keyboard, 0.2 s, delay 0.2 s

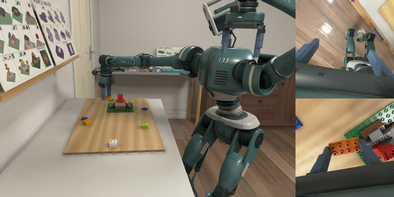R -229 399 1325, -1 100 0, 27 0 96, 63. L 307 74 801, 0 100 0, -58 0 82, 110. Base. Camera 1310, 1 29 96, 100 -3 0

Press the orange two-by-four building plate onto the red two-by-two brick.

R> d24 f2 w28 q7 x13
